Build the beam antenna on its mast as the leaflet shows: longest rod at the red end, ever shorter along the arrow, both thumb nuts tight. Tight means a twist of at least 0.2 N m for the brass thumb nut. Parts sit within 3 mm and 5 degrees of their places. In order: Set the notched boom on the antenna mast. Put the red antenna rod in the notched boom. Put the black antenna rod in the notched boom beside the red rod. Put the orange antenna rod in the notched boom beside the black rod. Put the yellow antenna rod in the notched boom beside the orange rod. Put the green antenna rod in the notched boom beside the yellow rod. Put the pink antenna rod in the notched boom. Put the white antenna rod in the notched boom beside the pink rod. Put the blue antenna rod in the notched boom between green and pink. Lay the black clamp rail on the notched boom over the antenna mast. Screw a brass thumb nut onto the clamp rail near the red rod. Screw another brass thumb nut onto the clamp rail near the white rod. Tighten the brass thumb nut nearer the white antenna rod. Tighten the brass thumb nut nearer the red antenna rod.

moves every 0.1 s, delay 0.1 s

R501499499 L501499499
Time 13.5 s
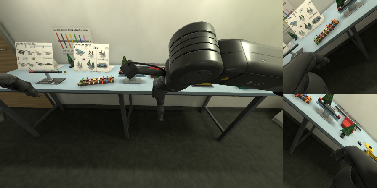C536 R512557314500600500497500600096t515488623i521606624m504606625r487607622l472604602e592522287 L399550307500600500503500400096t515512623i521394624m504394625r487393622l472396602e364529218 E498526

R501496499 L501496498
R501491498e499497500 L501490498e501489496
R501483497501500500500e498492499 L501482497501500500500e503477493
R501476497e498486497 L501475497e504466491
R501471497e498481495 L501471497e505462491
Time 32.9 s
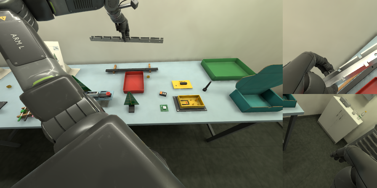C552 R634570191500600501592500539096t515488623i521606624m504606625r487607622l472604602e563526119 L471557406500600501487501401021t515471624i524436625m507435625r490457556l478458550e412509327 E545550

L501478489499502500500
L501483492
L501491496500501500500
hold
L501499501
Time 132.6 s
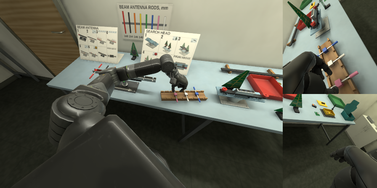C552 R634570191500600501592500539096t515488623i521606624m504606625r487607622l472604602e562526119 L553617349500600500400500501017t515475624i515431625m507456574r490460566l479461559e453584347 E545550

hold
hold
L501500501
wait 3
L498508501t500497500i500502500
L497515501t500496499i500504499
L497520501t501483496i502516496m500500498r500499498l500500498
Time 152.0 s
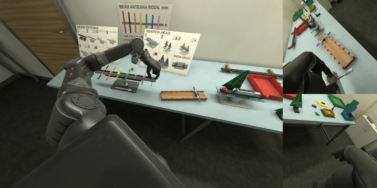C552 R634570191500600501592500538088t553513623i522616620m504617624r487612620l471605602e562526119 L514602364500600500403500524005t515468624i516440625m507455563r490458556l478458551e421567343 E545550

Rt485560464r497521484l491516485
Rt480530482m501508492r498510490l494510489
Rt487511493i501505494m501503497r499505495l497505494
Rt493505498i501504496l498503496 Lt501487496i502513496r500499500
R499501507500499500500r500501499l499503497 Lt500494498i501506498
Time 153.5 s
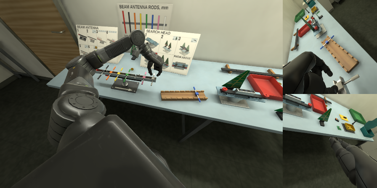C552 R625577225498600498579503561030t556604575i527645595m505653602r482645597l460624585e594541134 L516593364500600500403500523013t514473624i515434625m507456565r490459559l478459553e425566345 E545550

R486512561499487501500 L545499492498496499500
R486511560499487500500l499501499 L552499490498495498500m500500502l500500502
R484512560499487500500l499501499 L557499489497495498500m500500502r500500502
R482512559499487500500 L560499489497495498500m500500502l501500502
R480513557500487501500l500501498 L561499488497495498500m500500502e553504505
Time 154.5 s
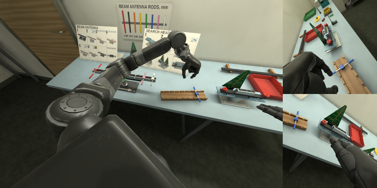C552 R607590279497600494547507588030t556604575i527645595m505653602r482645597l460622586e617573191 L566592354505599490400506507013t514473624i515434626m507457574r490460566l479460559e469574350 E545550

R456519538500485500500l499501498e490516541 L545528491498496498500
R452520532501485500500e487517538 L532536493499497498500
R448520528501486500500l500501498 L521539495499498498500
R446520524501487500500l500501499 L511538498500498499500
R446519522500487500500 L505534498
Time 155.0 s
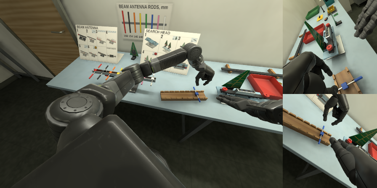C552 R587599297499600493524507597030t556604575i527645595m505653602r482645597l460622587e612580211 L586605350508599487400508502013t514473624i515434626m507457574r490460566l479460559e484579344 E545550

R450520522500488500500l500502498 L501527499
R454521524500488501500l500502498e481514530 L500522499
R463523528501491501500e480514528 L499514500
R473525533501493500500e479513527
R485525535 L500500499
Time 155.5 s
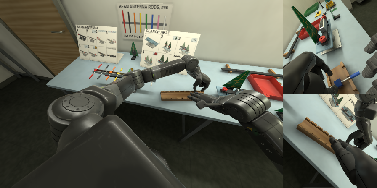C552 R564609308500600492505508600030t556604575i527645595m505653602r482645597l460624584e604586226 L588618350508599488400508501013t514473624i515434626m507457574r490460566l479460559e485585341 E545550

R494525534l500499501
R499525528
R501525520l500499501e495499509
R501522512e501493505
R501518506501500500500e505489502
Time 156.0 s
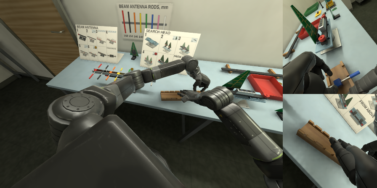C552 R560622323500600492502508600030t556604575i527645595m505653602r482645597l460623585e597589235 L588619349509599488400509500013t514473624i515434626m507457574r490460566l479460559e485585341 E545550

R501512502e504492501
R501506500
hold
hold
hold
hold
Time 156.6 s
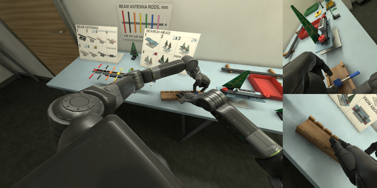C552 R561628325500600493502507600030t556604575i527645595m505653602r482645597l460623585e598586235 L588618349509599488400509500013t514473624i515434626m507457574r490460566l479460559e485585341 E545550

hold
R499499497 L499498497
hold
L498498497
hold
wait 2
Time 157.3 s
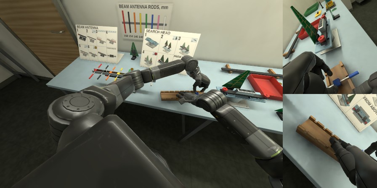C552 R561628325500600493502507600030t556604575i527645595m505653602r482645597l460623585e599586235 L587618349509599488400509500013t514473624i515434626m507457574r490460566l479460559e484585341 E545550

R500500499
R500505499
R500509498
R500510498
R500508499
R500508499
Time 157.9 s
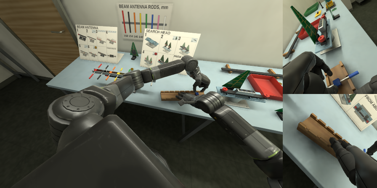C552 R561631325500600493502507600031t556604575i527645595m505654601r482645597l460623585e598587234 L587618349509599488400509500013t514473624i515434626m507457574r490460566l479460559e484585341 E545550

R500508499
R500508498m500497503
R500509498m499496505
R500510498
R500510498 L500499500
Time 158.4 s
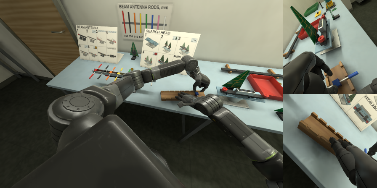C552 R561633325500600496502504600032t556604575i527645595m504658596r482646596l460623585e598588234 L587618349509599488400509500013t514473624i515434626m507457574r490460566l479460559e484585342 E545550

R500510498i500499502m500494507
R500511498r500498503
R500511498m500493509
R501511497i500499501m500490512r500497504
R501511497i500498502m500489513r500498502 L500499500
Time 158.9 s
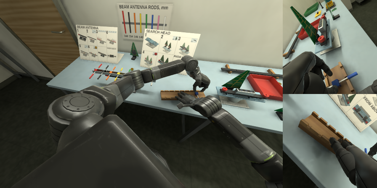C552 R561634326501600499502501600033t556604575i527646594m504659595r482647595l460623585e598590233 L588618349509599488400509500013t514473624i515434626m507457574r490460566l479460559e485585342 E545550

Rm500490511
Ri500496503m500490512r500497503
R500510496492500501500i500495504m500489512r500496505
Ri500496504m500489513r500495506
Ri500496504m500488514
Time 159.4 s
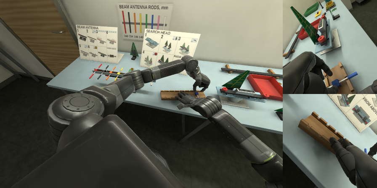C552 R561634326501600500501500600032t556604575i527644595m504658596r482646596l460623585e598590233 L588618349509599488400509500013t514473624i515434626m507457574r490460566l479460559e485585342 E545550

Ri500496505m501488514r501495505
R500512496i500495505m501486515r501495505 L500504500
R500514496m501485516r501495505 L501511501
Ri501497504m501484517 L501516501
R500515495i501497505m501484517r501495505 L501516500
Rm501483517r501495506 L500511500
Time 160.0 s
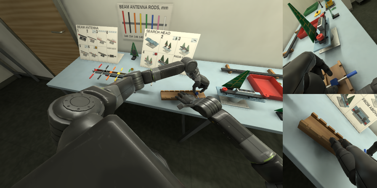C552 R561634327501600501501499600031t556604575i527643597m504657598r482645597l460623585e598590233 L588622350509599488400509501013t514473624i515434626m507457574r490460566l479460559e485586341 E545550

R500515495m501483517r501495506
Ri500497503m501482518
R500516495m501481518r501496504
hold
Ri500498502
Rm501480519
Rm501479519r501497504 L501500501
L501500502
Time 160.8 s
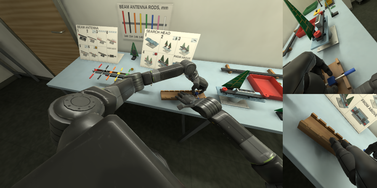C552 R561634327501600502501498600030t556604575i527642598m504656599r482644598l460623585e598590232 L588624350509599488400509500013t514473624i515434626m507457574r490460566l479460559e485587341 E545550

Ri500499502m501478520r501497503
Rm501478520
Rm501477520
Ri500498502r501498503 L500500500
Ri500497503m501476521 Lt500497500i500504500
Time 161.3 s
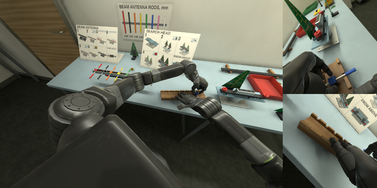C552 R561634327501600503501497600030t556604575i527643598m504655599r482644598l460623585e598590232 L588624350509599488400509500013t514473624i515434626m507457574r490460566l479460559e485587341 E545550

Rr501498502 Lt500496500i500506500
Ri500499501m502475521r501497503 Lt500496500
Rr500497503 Lt501496500i501506500
Ri500499500m502474522r500498502 Lt501501500i501506500
R500517494 Lt501490497i502512496
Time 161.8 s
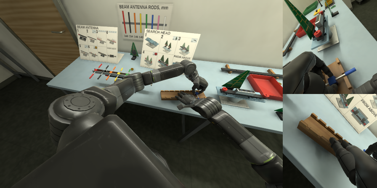C552 R561634327501600503501497600030t556604575i527643598m504655600r483644598l460623585e598590232 L588625350509599488400509500007t515470624i515439626m507457574r490460566l479460559e485587340 E545550

Rr500499501 Lt503475490i505525488m500500497r500500497l500500498
Ri500500501m502473522 Lt505462481i508536478
Lt505461481i508536478m500500497r500500497l501500497
Rm502473523r500499501 Li508537478m500500497r500500497
Rm502472523 Lt505462481m500500497l501499498
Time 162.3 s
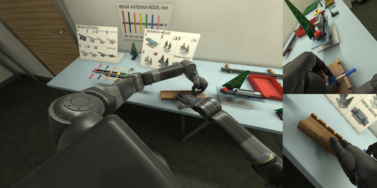C552 R561634327501600503501497600030t556604575i527643597m504655600r482644598l460623585e598590232 L588625350509599488400509500004t515468624i516442625m507456571r490460563l479460557e485587340 E545550

Ri500499500 Lm500500497r500500497l500500498
Ri500500499m502471524r500499501 Lm500500497l500500498
Ri500499500 Lm500500497r500499497l500500498
Ri500499502
Ri500500501m502470524 Lm500500497r500499498l500499498
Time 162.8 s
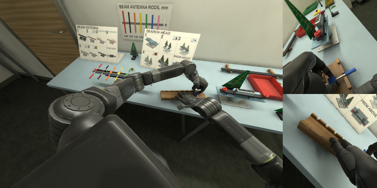C552 R561634327501600503501497600030t556604575i527643596m504655600r482644598l460623585e598590232 L588625350509599488400509500004t515468624i516442625m507456566r490460559l479460553e485587340 E545550

Rr500500501 L500498500501500500500
L500496499504500500500
L500494498506500500500m500499499r500499499l500499499
Ri500500499r500497503 L500494497507500500500
Rr500496504 L500494496507500500500
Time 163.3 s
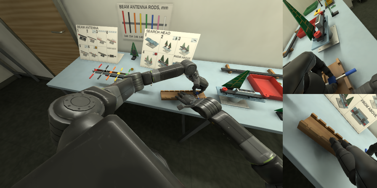C552 R561634327501600503501497600030t556604575i527644597m504655600r482645598l460623585e598590232 L588624350509599492400509501004t515468624i516442625m507456563r490459557l478459551e485587341 E545550

Ri499500500m502469524r500497503 L500493495507500500500r499498499
Ri500500501r500500499 L500493496505500500500
Ri500500501
Rm502470523
L500496498
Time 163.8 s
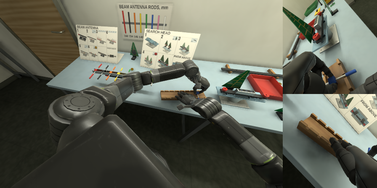C552 R561634327501600503501497600030t556604575i527644597m504654601r482644598l460623585e598590232 L588622349509600501400509501004t515468624i516442625m507455563r490457556l478458551e483587341 E545550

Ri500500499
Rm502471523 L500496498501500500500
Ri500500499 L500494497502500500500
L500493496504500500500
Ri500500501 L500491495505500500500
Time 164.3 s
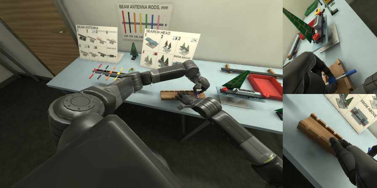C552 R561634327501600503501497600030t556604575i527644596m504654601r482644597l460623585e598590232 L588622349509600503400509501004t515468624i516441625m507455563r490457556l478458551e483587341 E545550

L500492495505500500500
L500490494505501499500e499494504
L501490495504501499500
Ri500500499 L501491496
L501494498501500500500
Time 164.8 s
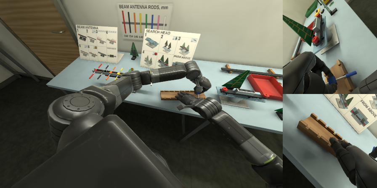C552 R561634327501600504501496600030t556604575i527644597m505654601r482644597l460623585e598590232 L588620347509599511400509502004t514468624i516442625m507455563r490457556l478458551e482585342 E545550

Ri500500499m501472523
hold
hold
Ri500500501 L500493498
L500492496498500499500
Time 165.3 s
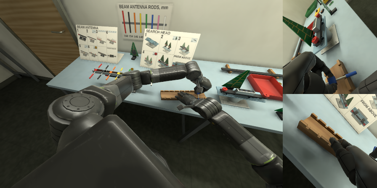C552 R561634327501600503501497600030t556604575i527644596m504655600r482644597l460623585e598591232 L588620347509599512400508502004t514468624i516442625m507455563r490457556l478458551e483585342 E545550

L500491495
L501491494497500500500
Rm501471523 Lt507462480
hold
hold
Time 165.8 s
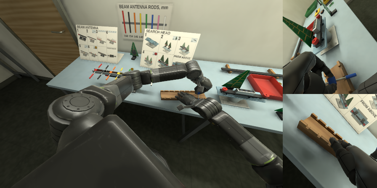C552 R560634327501600504501496600030t556604575i527643597m504654601r482644597l460623585e598591232 L588619346508599510400508501004t513468624i516442625m507455563r490457556l478458551e483585342 E545550

hold
L501492496
L501492495498500499500
L501491494497500499500
L501490494t509461480
L501491494498501500500
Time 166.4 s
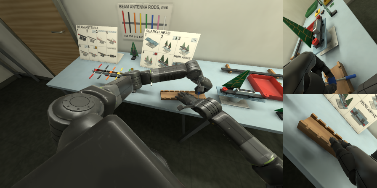C552 R560634327501600504501496600029t556604575i527643597m504653602r482644597l460623585e598591232 L587619345508599508400508501004t513468624i516442625m507455563r490457556l478458551e483585342 E545550

R501517495
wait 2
L502493497499500499500
L502492496500500499500
L501492494
Rm502473522 L501492493501501499500
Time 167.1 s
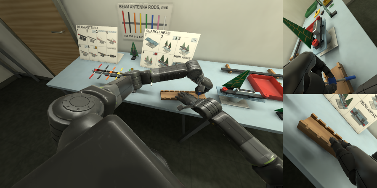C552 R560634327501600504501496600029t556604575i527643597m504653602r482644597l460623585e598591231 L587618344508599507400508501004t513468624i516442625m507455563r490457556l478458551e483585342 E545550

L501492494
Rm501473522 L500499499501500501500
hold
hold
Rm501472523
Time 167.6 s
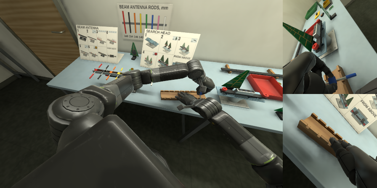C552 R561634327501600504501496600030t556604575i527643597m504654601r482644597l460623585e599591232 L588616343509599509400509502004t515468624i516442625m507455563r490457556l478458551e484585343 E545550

Rm501471523
hold
hold
L501501502
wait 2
L500500501
Rm501471522
hold
R501510495 L502501502
R501501494 L504501503498500500500
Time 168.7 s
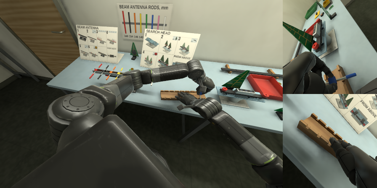C552 R561634327501600504501496600029t556604575i527643597m504653602r482644597l460623585e599591232 L588616343509599509400508502004t515468624i516442625m507455563r490457556l478458551e484585343 E545550

R500493489 L506500504
R497487480 L507499504497500499500
R497484468492501500500m500478516 L507499502
R499481460493503500500m500484511 L507499501497500500500
R506482456494506500500m500493505 L505499501
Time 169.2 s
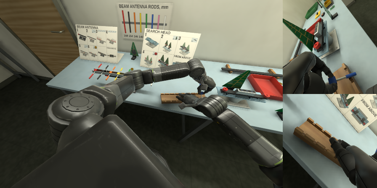C552 R560628320500600497502503600021t556604575i527643597m505637617r482644597l460623585e601587230 L590617344509599505400509502004t515468624i516442625m507455563r490457556l478458551e485584341 E545550

R515484454495509500500m500501500e516495472
R524486453496512500500m500505497e517496465
R530486451496515500500m499505497e517494460 L499500499
R536483454497516499500m499514489e517489459
R542480459497516499500m499516487e516485459
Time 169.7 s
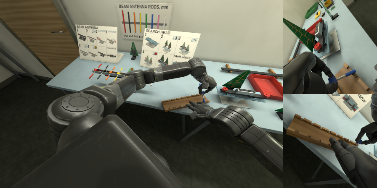C552 R567621299500600492517508598020t556604575i527643597m505634619r482644597l460623585e609584216 L592616344509600503400509502004t517468624i516442625m507455563r490457556l478458551e487584341 E545550

R547477466498516498500m500513488
R550474472499515498500m500508492
R551473476499515498500
R552472477499514499500
R551473477499514499500
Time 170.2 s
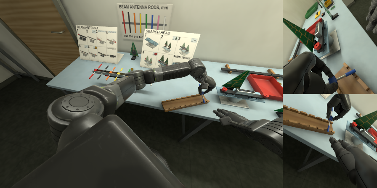C552 R589611284500599490541510590029t556604575i527643597m504653603r482644597l460623585e615576198 L592617345509600503400509502004t517468624i516442625m507455563r490457556l478458551e487584341 E545550

R552472477500515498500
R549472475500515498500
R546471472500515498500
R541470466499514498500
R535468461499513498500
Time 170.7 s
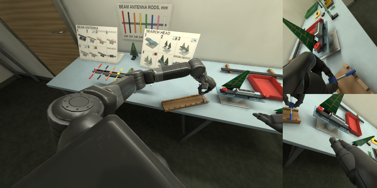C552 R613598272499599490562509578029t556604575i527643597m504653602r482644597l460623585e617567184 L592617345509600503400509502004t517468624i516442625m507455563r490457556l478458551e487584341 E545550

R529467456500512498500
R522467452500511498500
R515468449500511499500
R509468447499510499500
R506469446499509499500
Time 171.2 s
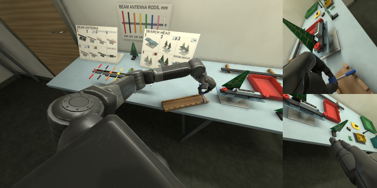C552 R626583252499599490576507564029t556604575i527643597m504653602r482644597l460623585e615558166 L591617345509600503400509502004t517468624i516442625m507455563r490457556l478458551e486584341 E545550

R505469446499509499500
R505469446499509499500
R505469447500509499500
R504470448500508499500 Lt504462480
R504471450500508499500
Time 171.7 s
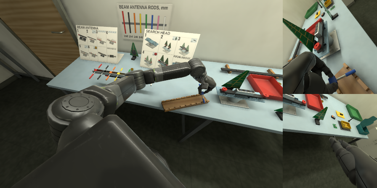C552 R630569226499599489585506552029t556604575i527643597m504653602r482644597l460623585e604549146 L592617345509600503400509502004t517468624i516442625m507455563r490457556l478458551e487584342 E545550

R504473455499508499500
R504476460499507500500
R503480465499506500500
R502483471500505499500
R502486476500504499500
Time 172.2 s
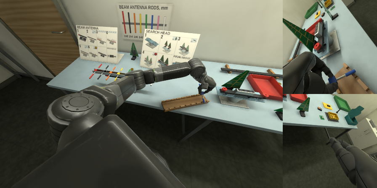C552 R632557206499599489591505541029t556604575i527643597m504653602r482644597l460623585e593544133 L592617345509600503400509502004t517467624i516442625m507455563r490457556l478458551e487584342 E545550

R501488482500503500500
R501492489
hold
hold
R499499501
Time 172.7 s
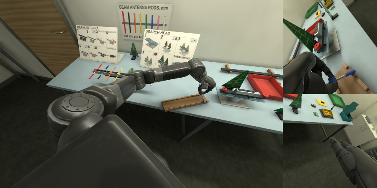C552 R633553198499599490593505537029t556604575i527643597m504653602r482644597l460623585e588543130 L592617345509600503400509502004t517467624i516441625m507455563r490457556l478458551e487584342 E545550

hold
hold
hold
R498499502 L498499500t503462481
hold
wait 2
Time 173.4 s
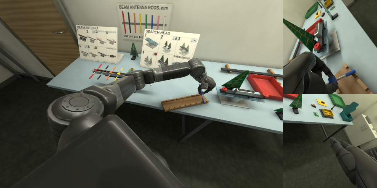C552 R633553198499599490593505537029t556604575i527643597m504653602r482644597l460623585e588543130 L591617345509600503400509502004t516467624i516441625m507455563r490457556l478458551e486584342 E545550

L499500499t502467484i507534481
L499500497t501472488i505528486
L499501495501500500500t500476491i504524489
L500501494t501480493i504521491
L500501494t501482494i502519492
L500501494t502484495i497517493
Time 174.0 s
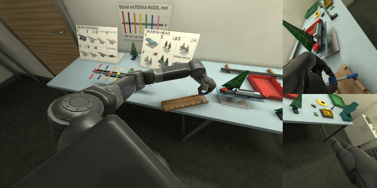C552 R633553198499599490593505537029t556604575i527643597m504653602r482644597l460623585e588543130 L591617343509600504400509501004t514468624i522442626m507455563r490457556l478458551e486585342 E545550

L500502495501500500500t506486496
L500503495t508485496i500515494
L500503495501500500500i502514495
L499504495501500500500t505485495i502513495
L499505497t503485495
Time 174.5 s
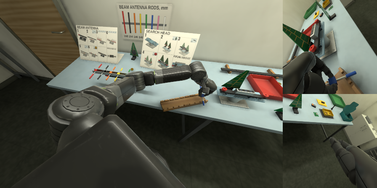C552 R633553198499599490593505537029t556604575i527643597m504653602r482644597l460623585e588543130 L592619341508599505400508502006t515469624i516442625m507455563r490457556l478458551e487586341 E545550

L499506500501500500500
L499506501t501486496
L499506501
L499506501
L499506501
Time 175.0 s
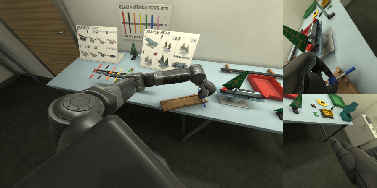C552 R633553198499599490593505537029t556604575i527643597m504653602r482644597l460623585e588543130 L592622340508599507400508502005t516469624i516441625m507455563r490457556l478458551e486587340 E545550

L499506501
hold
hold
R499499501 L499493501
L499482501
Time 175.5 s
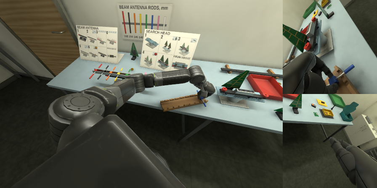C552 R633553198499599490593505537029t556604575i527643597m504653602r482644597l460623585e589543130 L592623340509599507400509502005t516469624i516441625m507455563r490457556l478458551e486588340 E545550

L498468502
L495458502
L489451504500501500500
L481447506
L470450509500503499500t499486496i502513496
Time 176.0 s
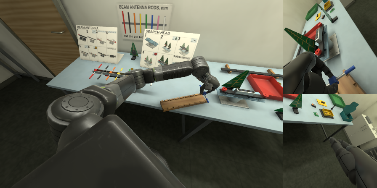C552 R633553198499599490593505537029t556604575i527643597m504653602r482644597l460623585e588543130 L590609341509599507400508502006t516469624i516441625m507455563r490457556l478458551e486582343 E545550

L460457512499503499500
L450468515499504498500e457488516
L445479517498504498500e449492513
L441489518498505498500
L440495518498505498500
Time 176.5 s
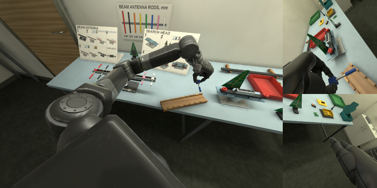C552 R633553198499599490593505537029t556604575i527643597m504653602r482644597l460623585e589543130 L572591346511599506401511507005t514468624i516441626m507455563r490457556l478458551e470575350 E545550

L439499517499506499500
L439500518499505499500
L440500518498505498500
L440501519498505498500t502487496
L440501518498505498500
